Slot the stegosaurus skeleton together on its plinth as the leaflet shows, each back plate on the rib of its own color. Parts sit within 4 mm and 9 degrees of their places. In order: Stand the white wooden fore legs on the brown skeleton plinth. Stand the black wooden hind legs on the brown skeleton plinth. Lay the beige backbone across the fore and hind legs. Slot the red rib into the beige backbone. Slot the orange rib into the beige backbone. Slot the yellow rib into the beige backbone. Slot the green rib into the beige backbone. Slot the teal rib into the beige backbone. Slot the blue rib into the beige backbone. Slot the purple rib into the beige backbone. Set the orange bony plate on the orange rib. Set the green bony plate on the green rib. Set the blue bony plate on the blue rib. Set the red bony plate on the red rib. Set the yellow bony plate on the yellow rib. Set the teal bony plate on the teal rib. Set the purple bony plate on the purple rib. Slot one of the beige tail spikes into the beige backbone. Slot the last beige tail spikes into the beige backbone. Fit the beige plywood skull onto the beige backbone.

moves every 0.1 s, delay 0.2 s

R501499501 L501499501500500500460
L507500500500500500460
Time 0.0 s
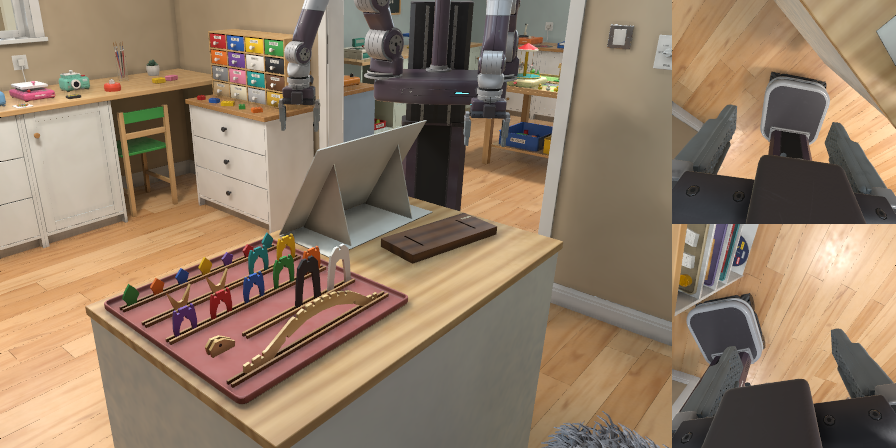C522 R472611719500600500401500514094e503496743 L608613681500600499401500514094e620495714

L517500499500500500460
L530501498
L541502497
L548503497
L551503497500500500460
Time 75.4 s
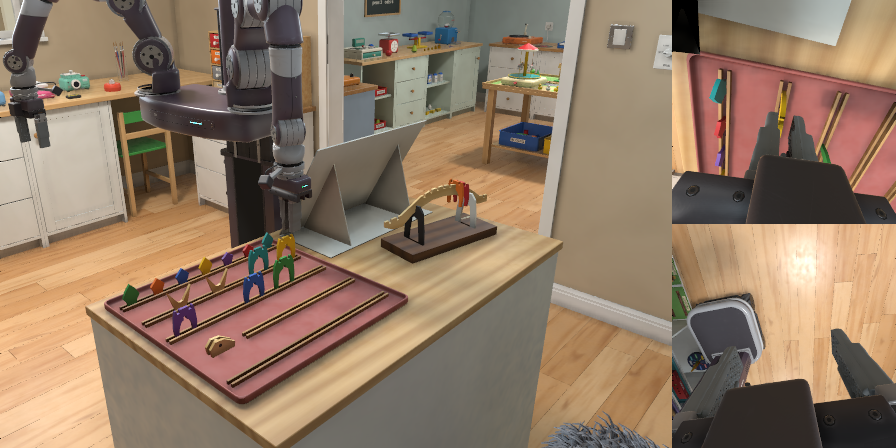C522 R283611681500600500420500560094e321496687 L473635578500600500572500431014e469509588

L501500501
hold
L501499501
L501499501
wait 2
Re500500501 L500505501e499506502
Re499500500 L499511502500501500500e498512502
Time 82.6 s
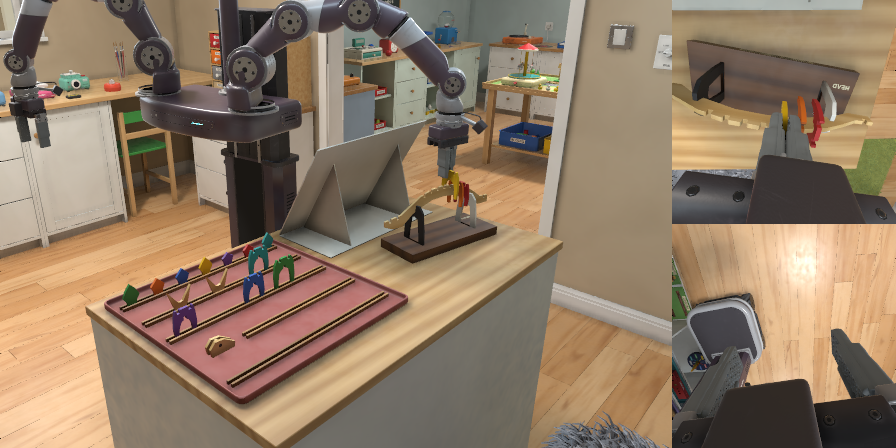C522 R283611681500600500420500560094e321496687 L569615616500600500583500556006e515517627

L499506501
L499505500
L499507500500500499500
L499508500
L499508500
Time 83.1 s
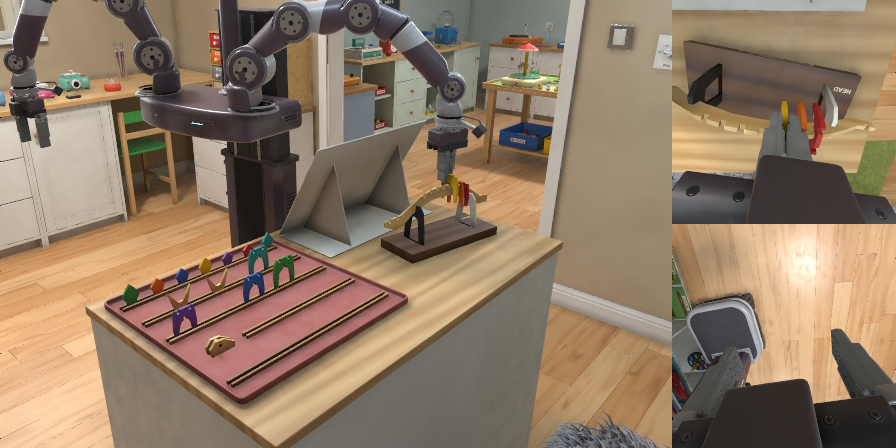C522 R283611681500600500420500560094e321496687 L569618616500600500582500557006e515519627

L500508500
hold
L499501500
L499501500
hold
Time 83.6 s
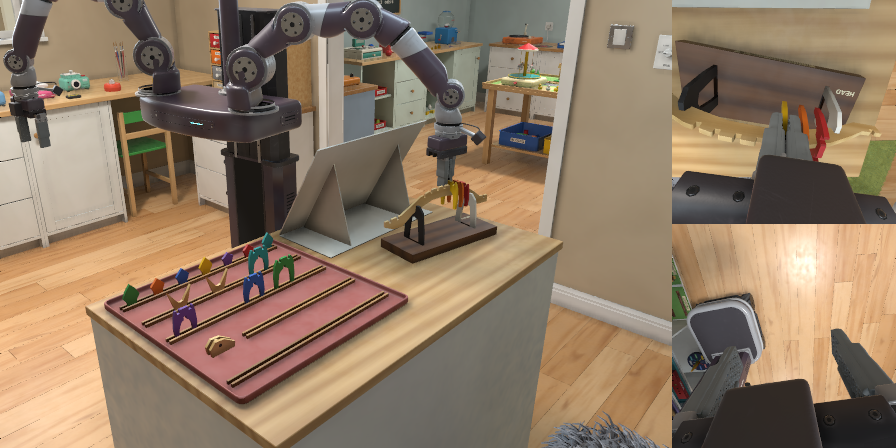C522 R283611681500600500420500560094e321496687 L569622616501600500582499557006e516522627

L499501500501500500510
L499501500501500501508
hold
hold
hold
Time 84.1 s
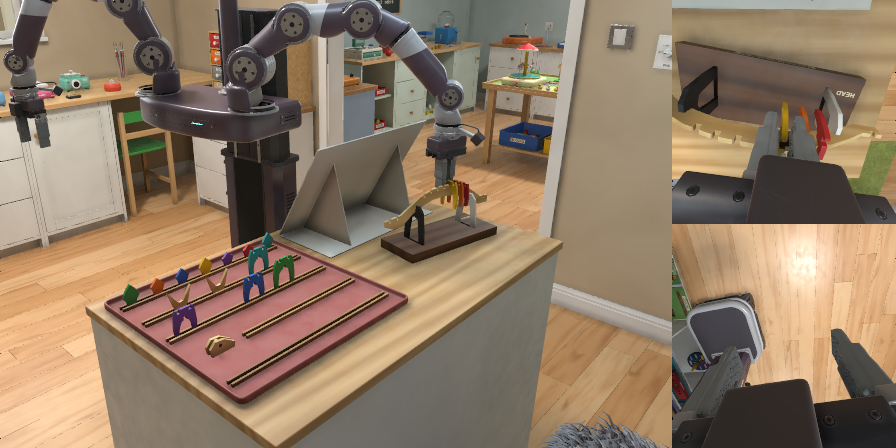C522 R283611681500600500420500560094e321496687 L569623616500600500582499557013e516522627

hold
L500497500
L500489500
L498480500
L493475496500501500500
L486475490500503500500
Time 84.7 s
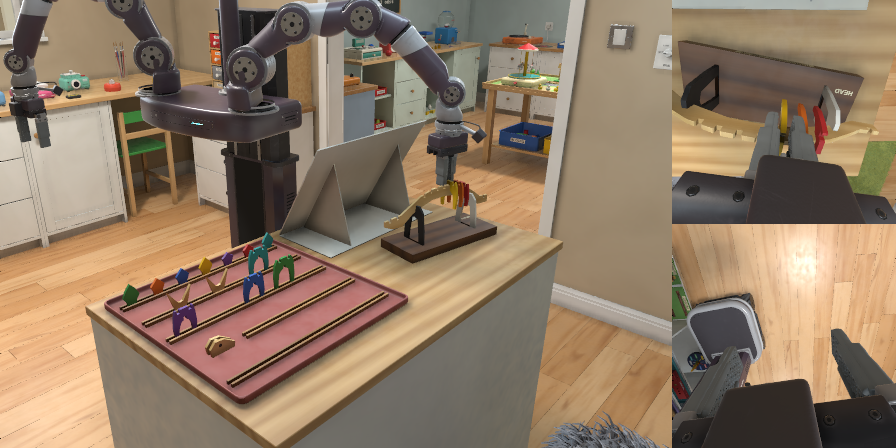C522 R283611681500600500420500560094e321496687 L569620616500600501582499557014e516521627

L474481482500507500500
L464489475500512500500
L461494472500515500500
L460497472500516501500
L460500472500517501500
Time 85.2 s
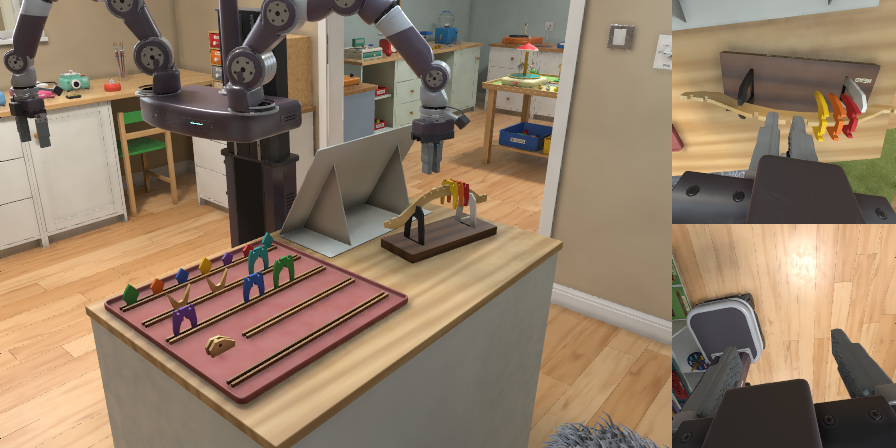C522 R283611681500600500420500560094e321496687 L556610607502600500589498545014e507508623

L461502472500518501500
L461505472500518501500
L461506472499517501500
L461507472499517501500
L461508473500518501500
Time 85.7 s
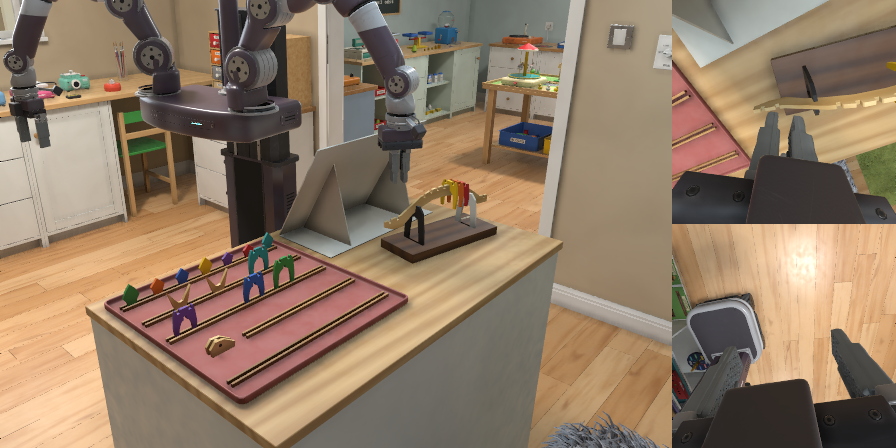C522 R283611681500600500420500560094e321496687 L535611592502600501599498514014e496502614

L461509473500518501500
L461510473499517501500
L462511473499517501500
L462512473500517501500
L462513473500518501500
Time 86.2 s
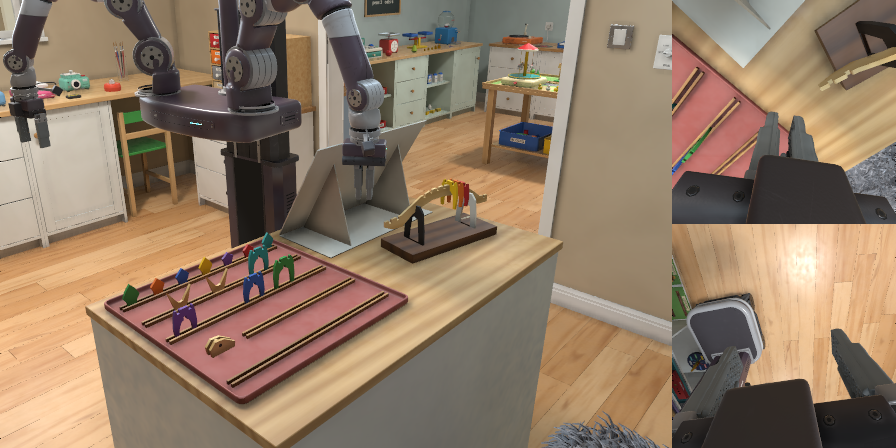C522 R283611681500600500420500560094e321496687 L513616577501600500598499481014e486501604

L462512473499517501500
L462512473499517501500
L463512474499517501500
L463513474499517501500
L464513474499516501500
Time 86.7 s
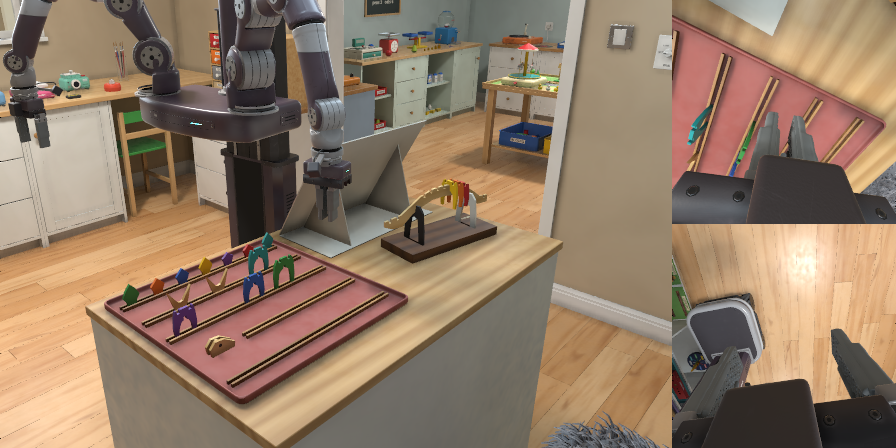C522 R283611681500600500420500560094e321496687 L492623562501600501586499449014e476505592

L467515477500512501500
L473516481500508501500
L483515487499504501500
L491513494
L496508499
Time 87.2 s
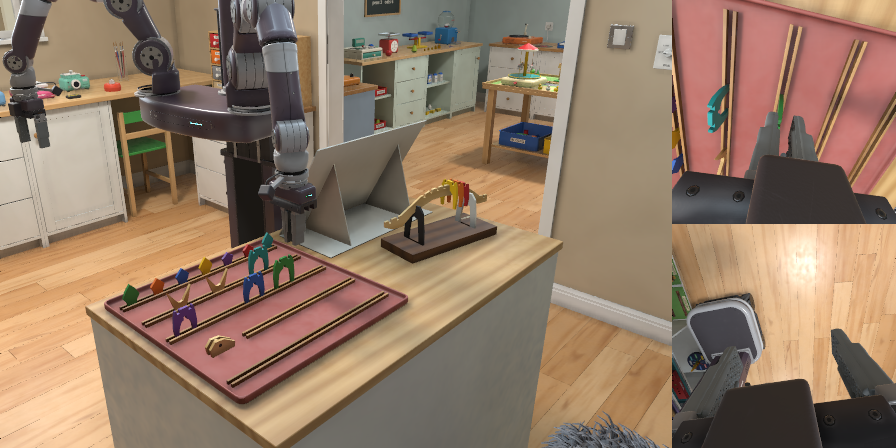C522 R283611681500600500420500560094e321496687 L475632550501600501573500431014e466512582

hold
hold
hold
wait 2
L502500501
hold
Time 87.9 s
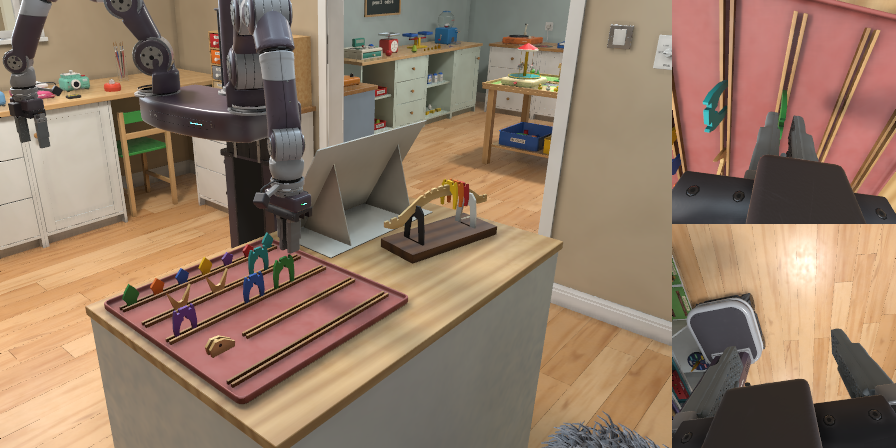C522 R283611681500600500420500560094e321496687 L473635549500600500573500431014e465516579

L501499501
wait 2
L499504501499501500500
L498509502
L499512502
L500512501
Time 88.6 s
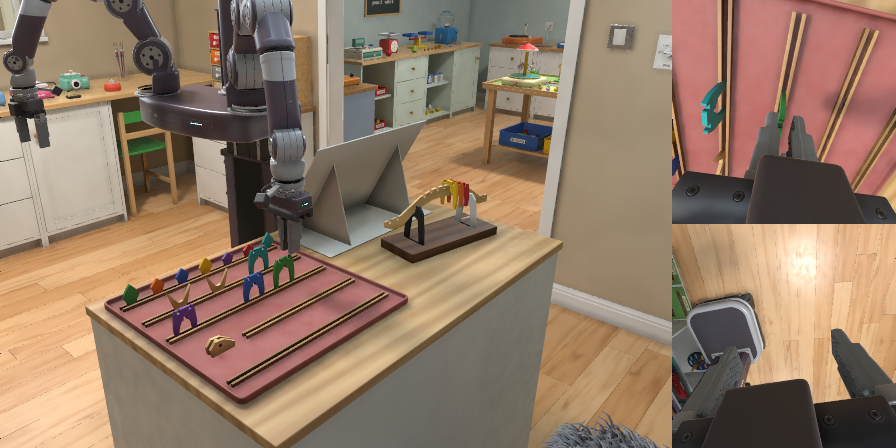C522 R283611681500600500420500560094e321496687 L473635549500600500572500431014e465516579

L500511501
L500508501
L500505501
L501501501
hold
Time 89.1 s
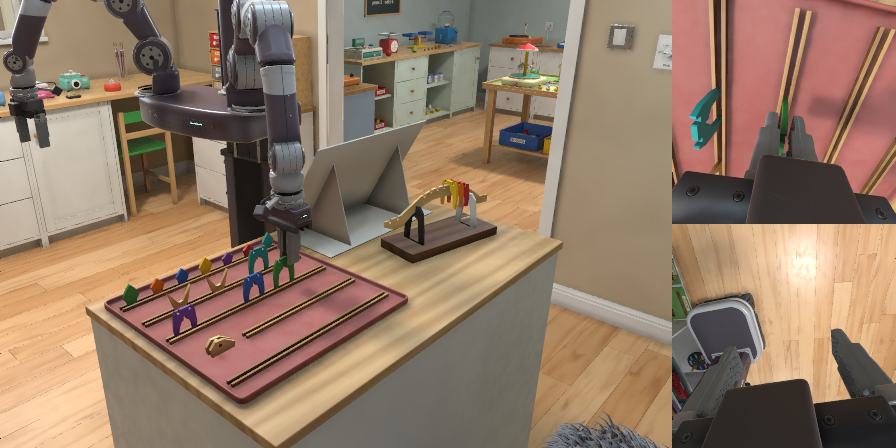C522 R283611681500600500420500560094e321496687 L473642549500600500572500431014e466521577

hold
L500499501500500500486
hold
hold
hold
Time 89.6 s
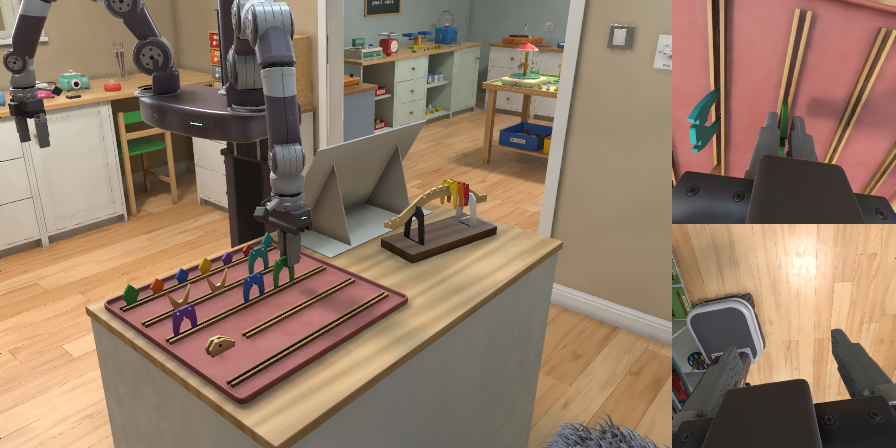C522 R283611681500600500420500560094e321496687 L473642549500600499572500431009e466522577

hold
hold
L500497501
L501489501
L502480502
L511473509500498500500
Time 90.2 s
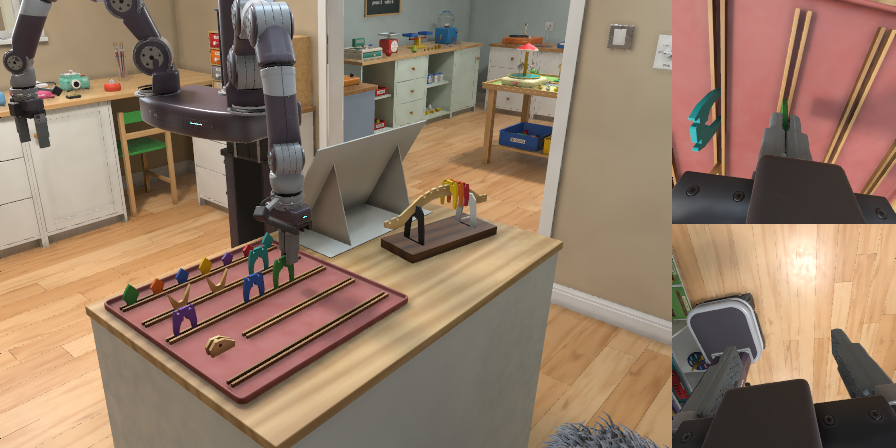C522 R283611681500600500420500560094e321496687 L473642549500600500572500431006e466521577

L521470516500494500500
L529472522500489500500
L535475525501485500500
L536478526501482500500
L537479527501481499500
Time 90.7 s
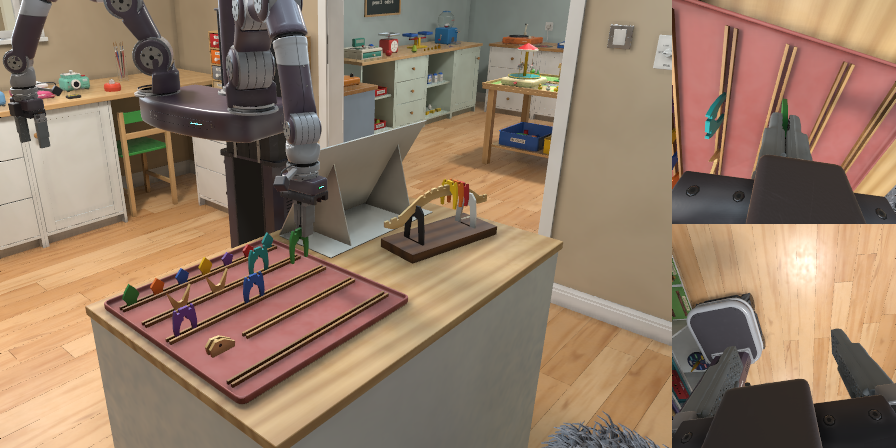C522 R283611681500600500420500560094e321496687 L483627556500600498580499440006e470509586

L537480526501482499500
L537481527501482500500
L538483528501482500500
L539485528501482500500
L539487528501481499500
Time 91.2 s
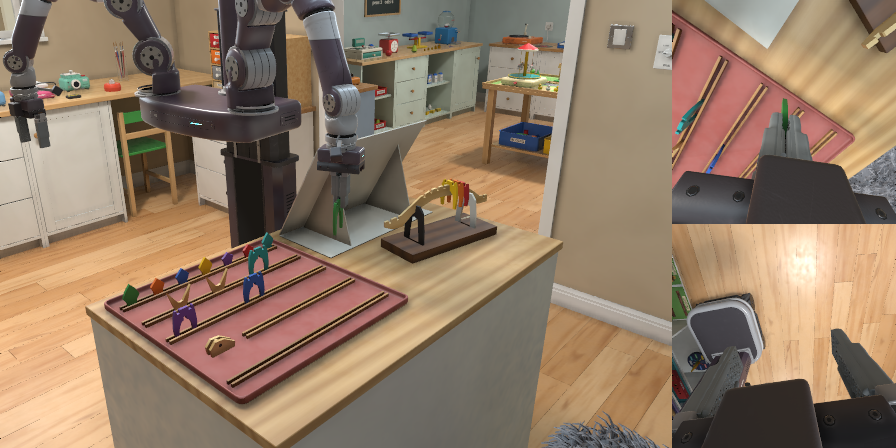C522 R283611681500600500420500560094e321496687 L504616571500600499596500471006e480501599

L539489528501481499500
L540490528501482500500
L540492529501482500500
L541495529501482499500
L540497529501482499500
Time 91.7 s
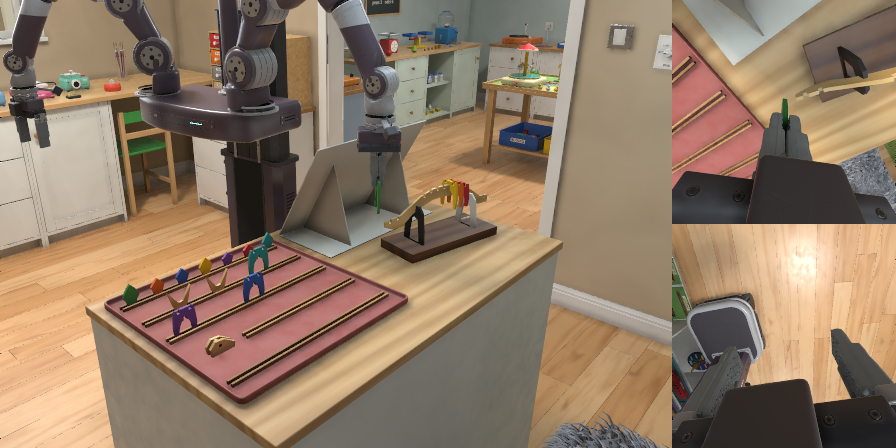C522 R283611681500600500420500560094e321496687 L525610586499600499600501506006e489498610

L540498529501482499500
L541500529500481499500
L541502529500482499500
L540504529501483499500
L537507526501486499500
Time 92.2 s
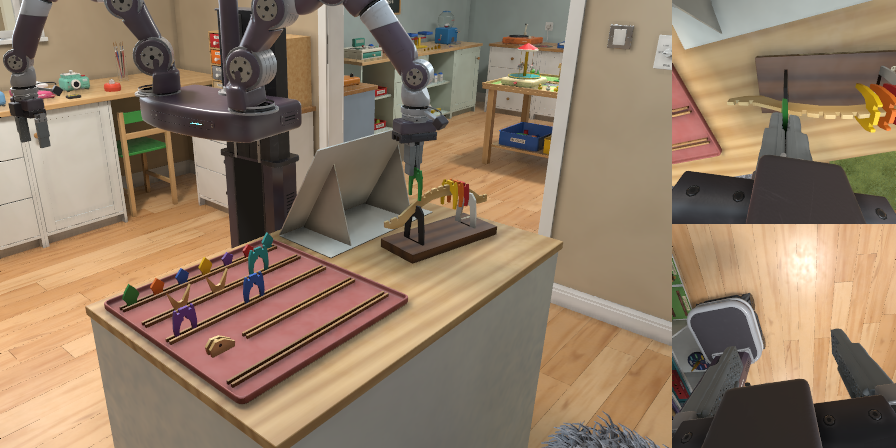C522 R283611681500600500420500560094e321496687 L548609601500600499592501540006e500503619

L532509523500490499500
L522512516500495499500
L512512508
L504507503
L500502501
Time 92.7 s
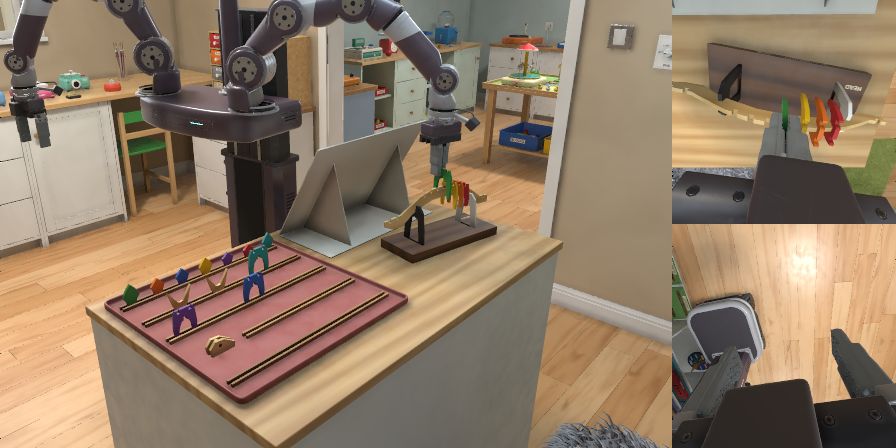C522 R283611681500600500420500560094e321496687 L564614613500600499583501556006e511513625

hold
hold
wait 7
L499499499
hold
hold
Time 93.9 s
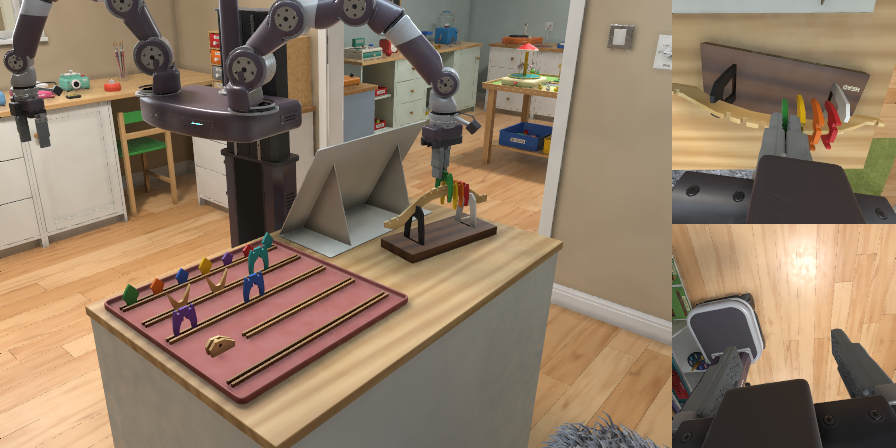C522 R283611681500600500420500560094e321496687 L565615613500600500583500556006e512514626

hold
L499502501500499500500
L499505501
L499506501
L499505500
L499506500
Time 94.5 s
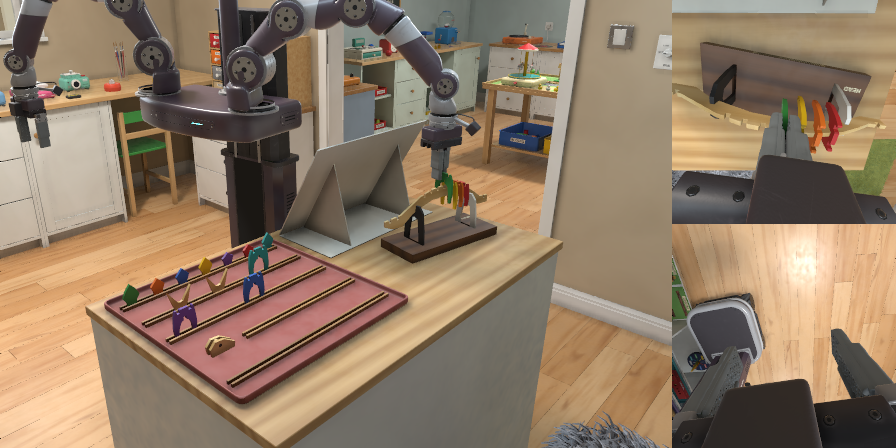C522 R283611681500600500420500560094e321496687 L565616613500600500582500557006e513515625

L499508500
L499509500
L499508500
L499504500
L499501500
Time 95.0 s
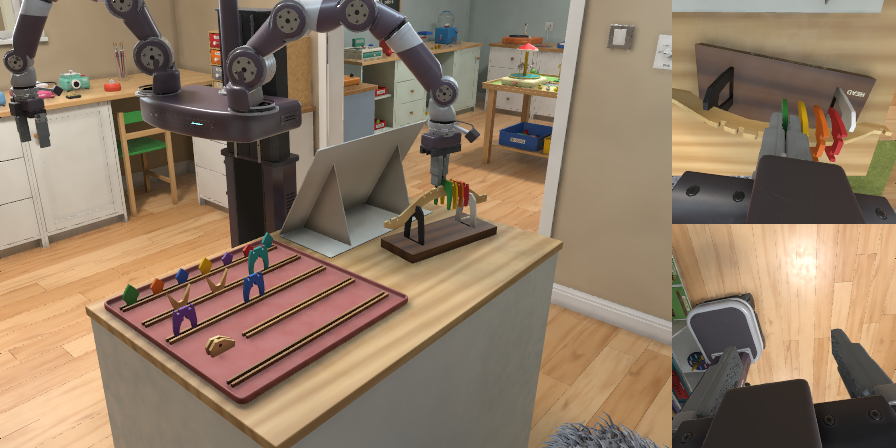C522 R283611681500600500420500560094e321496687 L565621613500600500582500557006e514518625

hold
hold
L499501500501500500510
L499501500501500500508
hold
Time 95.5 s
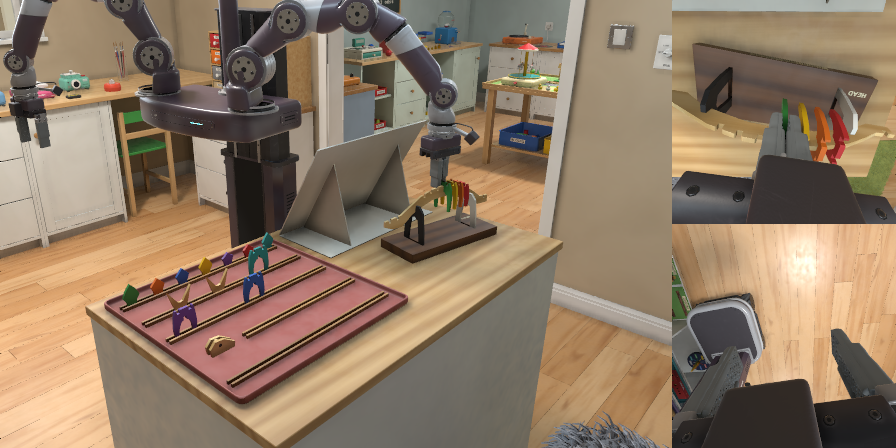C522 R283611681500600500420500560094e321496687 L565622613501600499582500557006e514518625

L500499500
hold
hold
L499497500
L500489500
L499481499
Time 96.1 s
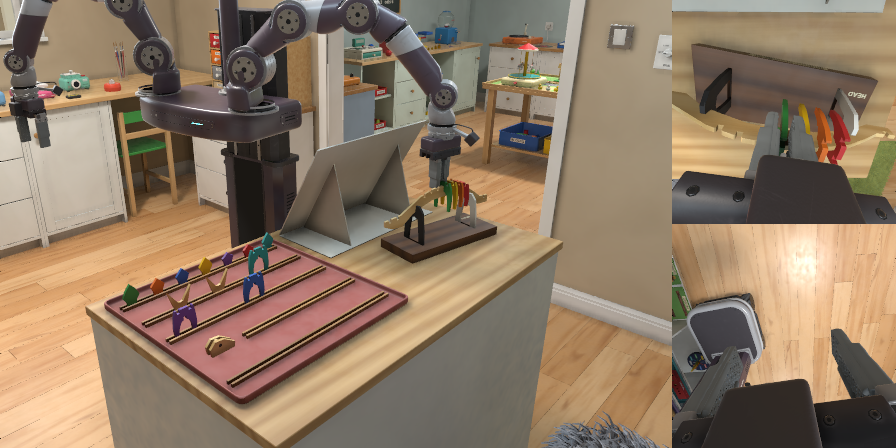C522 R283611681500600500420500560094e321496687 L565622613501600500582499557014e514519625

L494479495
L489481489500502500500
L479489479500506501500
L470497469500510501500
L466503464500514500500
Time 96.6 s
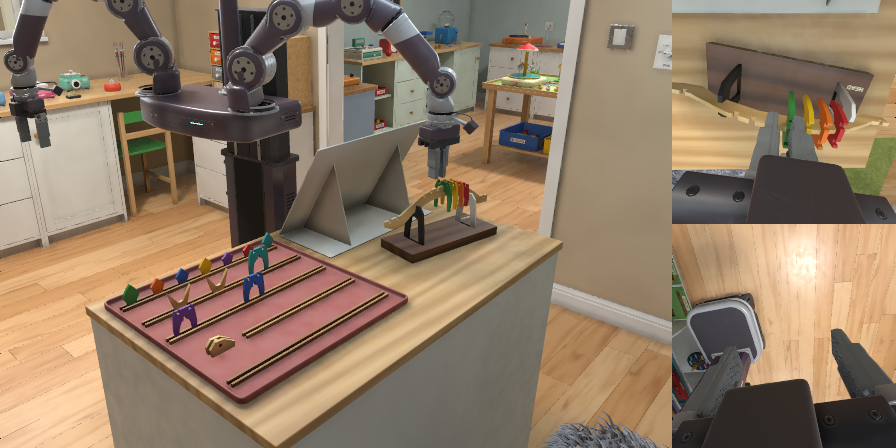C522 R283611681500600500420500560094e321496687 L562614611501600500583499556014e510512624

L465506464500516500500
L464507465500518501500
L463507466499518501500
L462507468499517501500
L461507470500518501500
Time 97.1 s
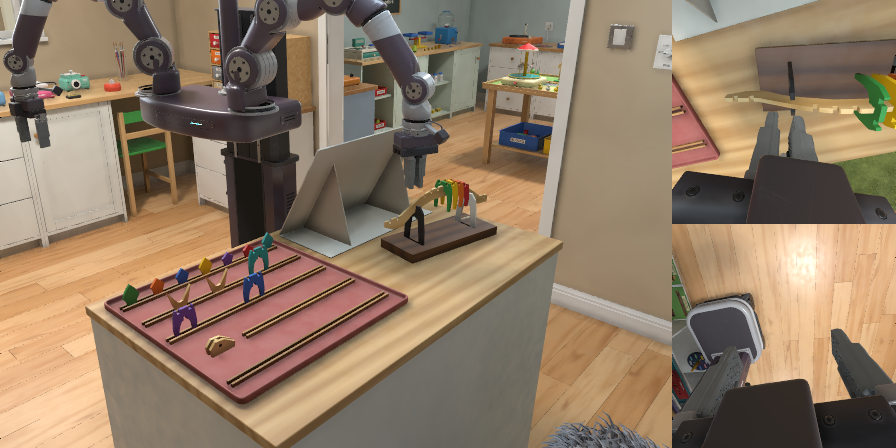C522 R283611681500600500420500560094e321496687 L544615592501600501595499532014e501507613

L460508473500518501500
L458508474499518500500
L456508477499517500500
L455507480499517501500
L454507483500518501500
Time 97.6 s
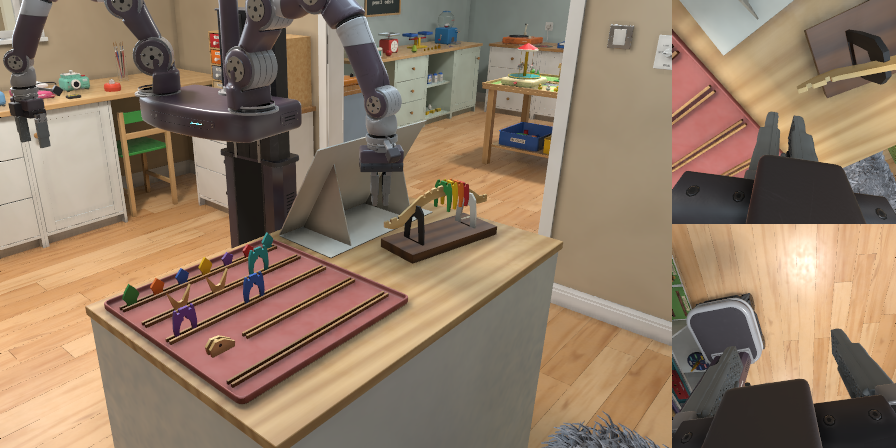C522 R283611681500600500420500560094e321496687 L522620576501600500600499498014e491506602

L453508486500518501500
L453508488499518501500
L452508491499518501500
L451507493500517501500
L450507495500517501500
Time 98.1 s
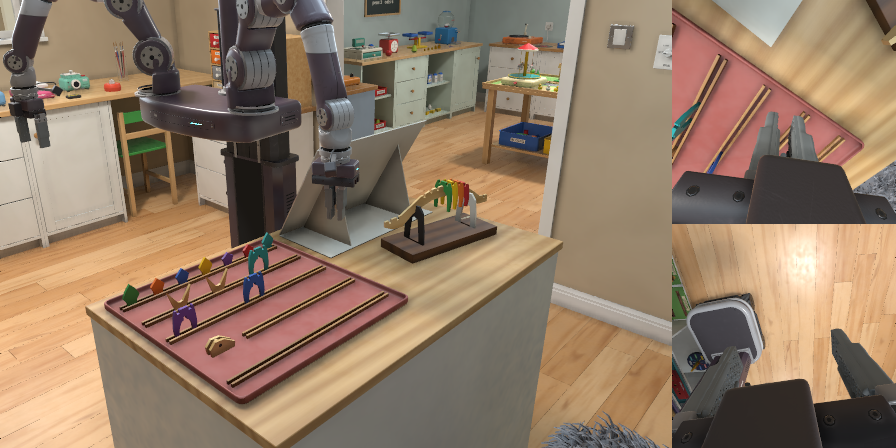C522 R283611681500600500420500560094e321496687 L496624567501600500594499465014e478505594

L451507496499518501500
L453508497500516501500
L458511498500512501500
L465513498500508501500
L477513498500504501500
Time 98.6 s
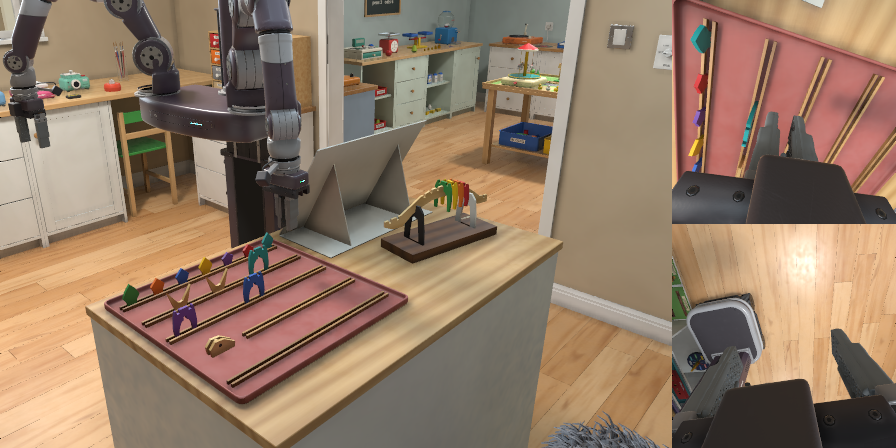C522 R283611681500600500420500560094e321496687 L469629564501600500577499437014e462506587

L488513499
L496508501
L499502501499500501500
hold
hold
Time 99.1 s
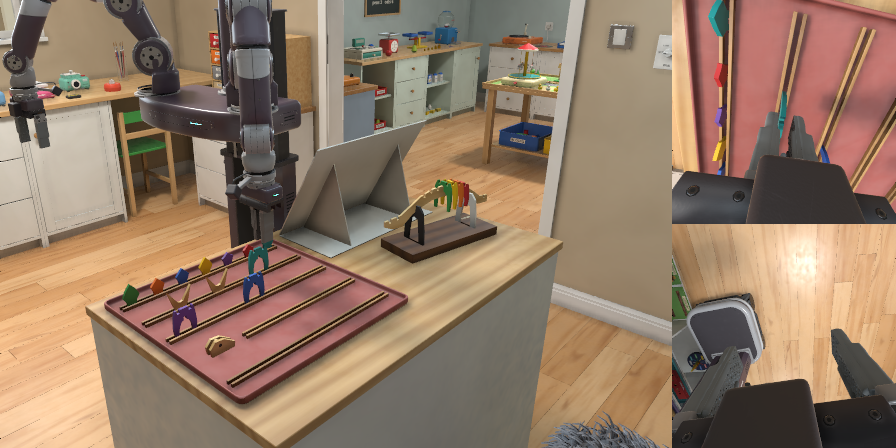C522 R283611681500600500420500560094e321496687 L457635563501600501572500431014e455511583

hold
hold
L501500500
L502500501
L502499501
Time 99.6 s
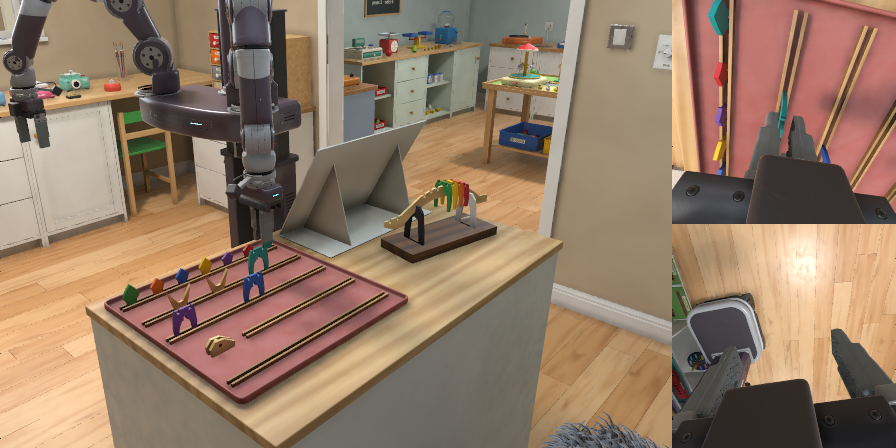C522 R283611681500600500420500560094e321496687 L457635563500600500572500431014e455511583

hold
hold
hold
L500505501
L499511502
L500513502500501500500
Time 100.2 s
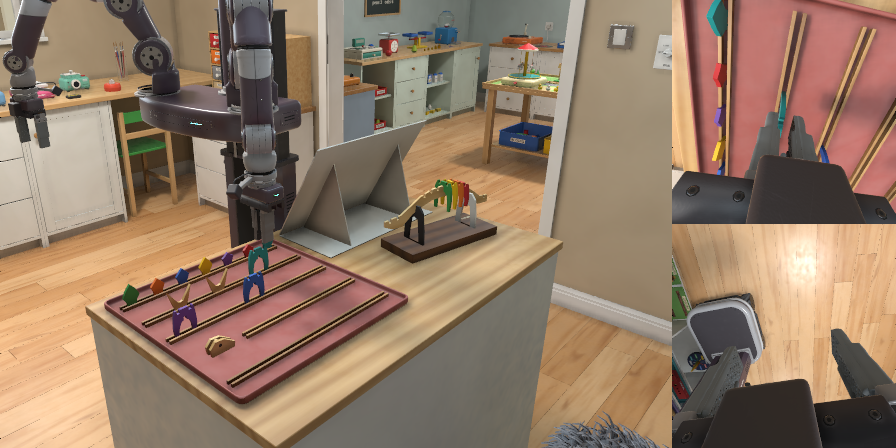C522 R283611681500600500420500560094e321496687 L458636563500600500572500431014e456511583

L500513501
L500511501
L501509502
L501505501
hold
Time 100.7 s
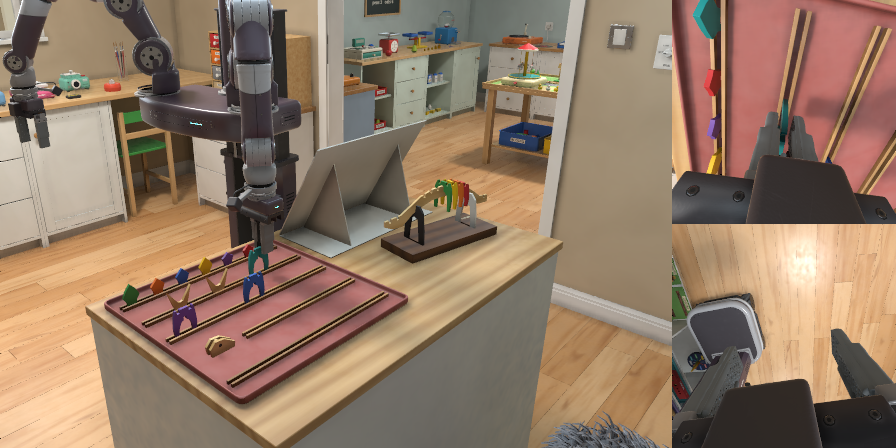C522 R283611681500600500420500560094e321496687 L457643564500600500572500430014e456517580

hold
L500499501500500500486
hold
hold
hold
hold
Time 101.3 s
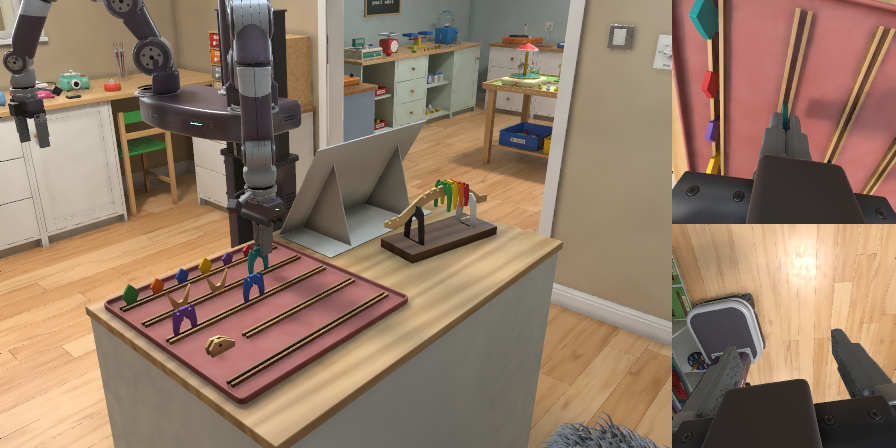C522 R283611681500600500420500560094e321496687 L457644564500600500572500430005e456519579

hold
L501497501
L501488501
L503478501
L512469502500497500500
L523463503500493500500
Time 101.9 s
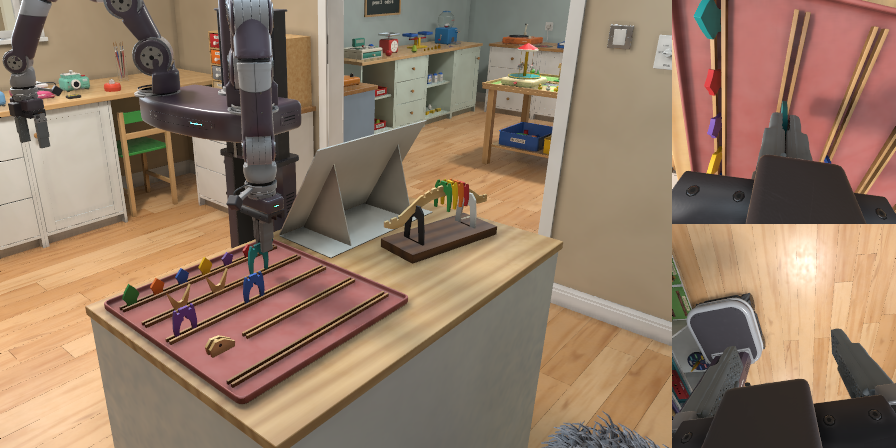C522 R283611681500600500420500560094e321496687 L458640564500600500572500430006e456517580

L532463504500488500500
L538464505501484500500
L542467507501483500500
L544470509501482500500
L545473512501481499500
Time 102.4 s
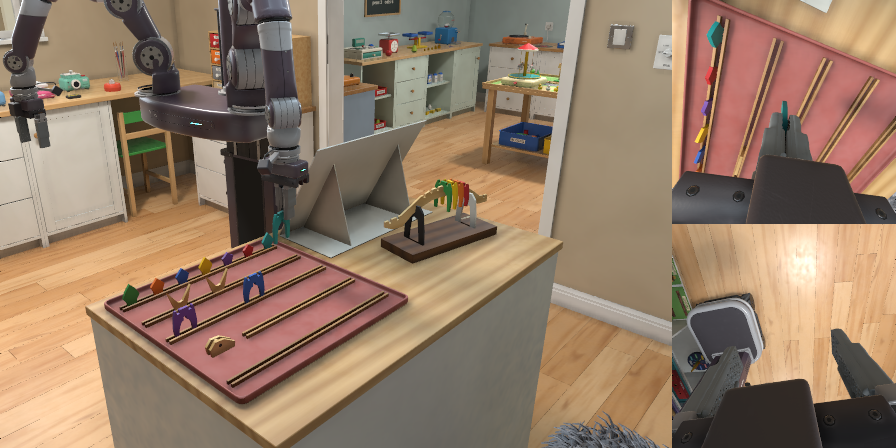C522 R283611681500600500420500560094e321496687 L473620565500600499584500446006e463501591

L547476515501481499500
L548481519501481499500
L548485521501482499500
L548488523501482499500
L549491524501481499500
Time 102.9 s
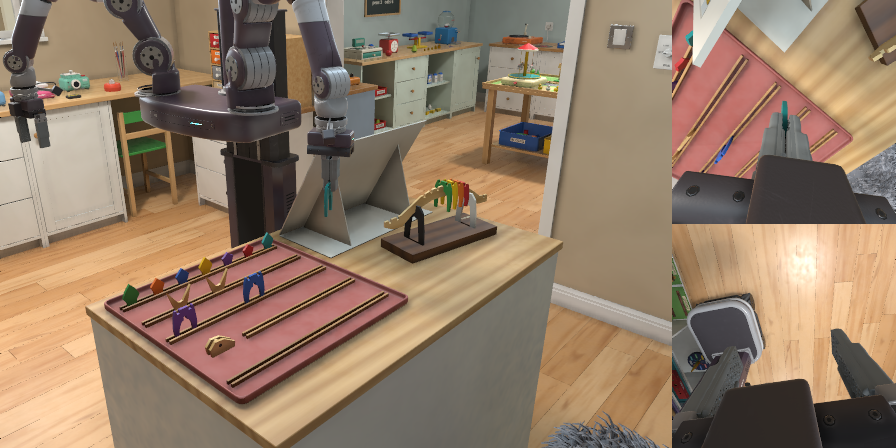C522 R283611681500600500420500560094e321496687 L498608573499600500598501479006e474493604

L548496527501481499500
L547499529501481499500
L546501529501482499500
L547501530501482499500
L546502530501481499500
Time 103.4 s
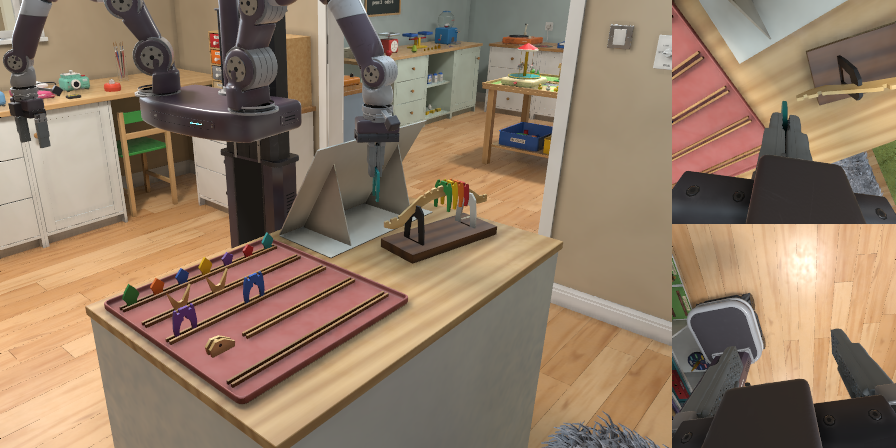C522 R283611681500600500420500560094e321496687 L524605587499600500599501514006e486495612

L546503530501481499500
L544505529501482499500
L542506528500484499500
L537512524500488499500
L529518519501492499500
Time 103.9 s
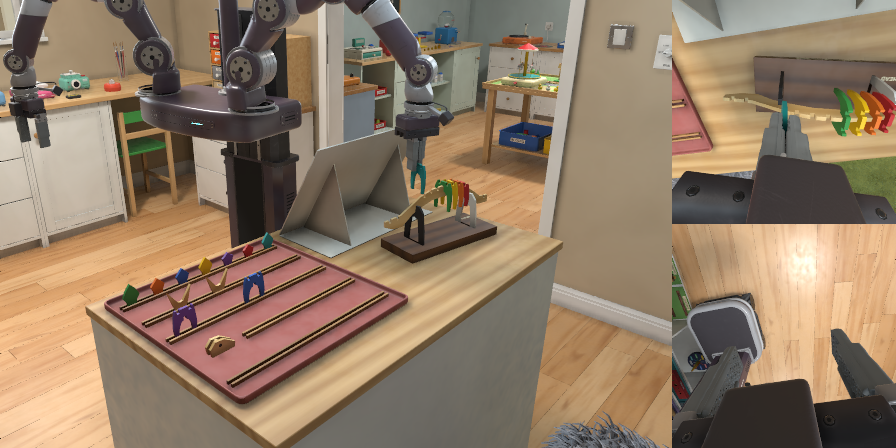C522 R283611681500600500420500560094e321496687 L549606603498600500588501547006e501502620

L518519512501495498500
L508517505
L502509502
L499502501
hold
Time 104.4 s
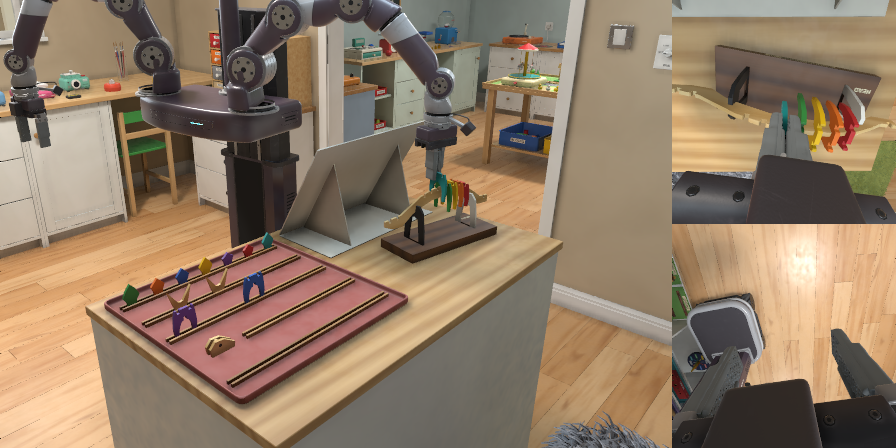C522 R283611681500600500420500560094e321496687 L561615610499600501583500556006e510512623

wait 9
L499499500
hold
hold
L499502500
L498505501
L499505501
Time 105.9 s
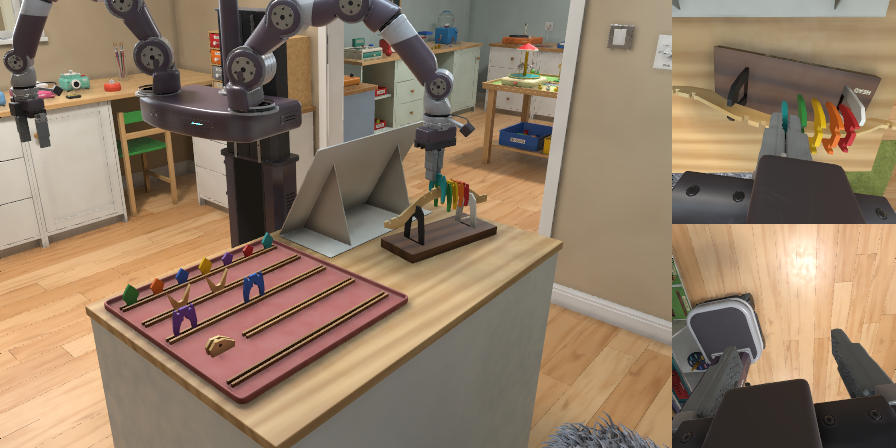C522 R283611681500600500420500560094e321496687 L560615610500600501583500556006e510512623

L499505500
L499507500
L499509500
L500508500
L500507500
